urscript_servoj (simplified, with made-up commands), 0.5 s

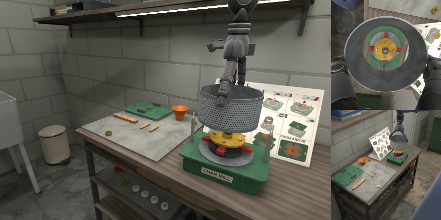R joints 120 41 -132 80 -73 25 106, 879 -461 278, 1 1 -100, 94 33 1, 152, tips 0 -107 167, 15 106 168, -15 106 168. Torso joints 739. Base. Camera 351 -758 433, 61 71 -35, 76 -65 1
servoj([2.1031, 0.7192, -2.3016, 1.4034, -1.2697, 0.4383, 1.8453])
rq_move(0)
set_thumb([0.000, -0.107, 0.167])
set_index([0.015, 0.106, 0.168])
set_middle([-0.015, 0.106, 0.168])
set_torso([0.739])
set_base([0.000, 0.000, 0.0000])

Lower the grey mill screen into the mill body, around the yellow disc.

servoj([2.0771, 0.7283, -2.3016, 1.4017, -1.2515, 0.4141, 1.8349])
set_thumb([0.000, -0.089, 0.176])
set_index([0.015, 0.091, 0.175])
set_middle([-0.015, 0.092, 0.174])
set_base([0.000, 0.000, -0.0001])
